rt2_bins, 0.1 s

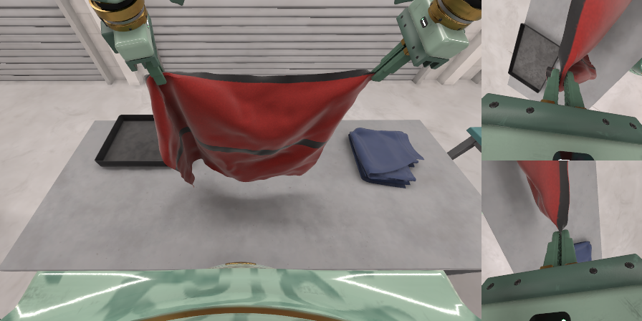R 481 -298 1335, 30 17 -94, 95 1 31, 3. L 475 174 1334, 31 1 -95, -92 -26 -30, 11. Base. Head 0 54. Camera 94 0 1554, 58 0 -81, 0 -100 0

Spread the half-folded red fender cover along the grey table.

0 128 128 128 128 128 128 255 128 128 128 128 128 128 243 128 128 128 128 128
